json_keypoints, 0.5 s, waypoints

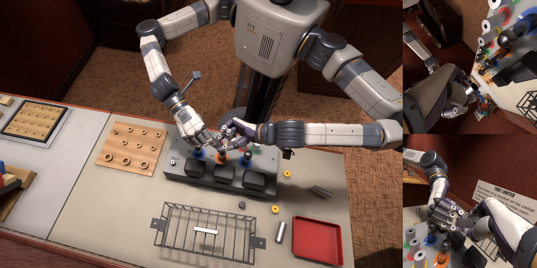R 554 133 254, -15 58 -80, 44 77 47, 13, tips 15 26 124, 16 66 125, 6 44 74, -10 40 66, -21 39 60. L 537 156 233, 81 -42 -41, 57 75 35, 12, tips 15 -28 124, 15 -65 125, 7 -45 63, -10 -42 56, -22 -41 51. Base. Camera 775 334 854, -32 -35 -88, -69 73 -4
{"right": {"points": [572.7, 63.5, 350.0, 546.9, 120.5, 246.3, 561.4, 145.9, 262.0], "thumb": [15.3, 26.3, 124.3], "index": [15.5, 65.5, 125.2], "middle": [6.1, 43.5, 74.3], "ring": [-9.5, 40.0, 65.8], "little": [-21.4, 38.7, 59.8]}, "left": {"points": [440.2, 206.7, 281.8, 546.3, 167.6, 238.6, 528.3, 143.9, 227.5], "thumb": [15.0, -28.4, 124.1], "index": [15.4, -65.3, 125.1], "middle": [6.9, -45.1, 62.5], "ring": [-10.0, -42.1, 56.1], "little": [-21.7, -41.3, 50.9]}, "base": [0.0, 0.0, 0.000]}

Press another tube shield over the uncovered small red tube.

{"right": {"points": [571.9, 63.7, 349.1, 549.0, 125.7, 248.4, 557.7, 141.0, 257.9], "thumb": [16.2, 38.9, 121.4], "index": [16.5, 55.9, 122.2], "middle": [6.2, 43.7, 69.2], "ring": [-9.5, 39.9, 60.0], "little": [-20.6, 40.0, 54.6]}, "left": {"points": [439.4, 206.4, 281.9, 546.6, 168.7, 239.5, 526.3, 142.1, 227.0], "thumb": [15.0, -25.0, 124.2], "index": [15.0, -68.8, 125.4], "middle": [6.9, -44.3, 63.4], "ring": [-10.4, -41.6, 56.7], "little": [-21.0, -40.4, 51.6]}, "base": [0.0, -0.1, 0.000]}
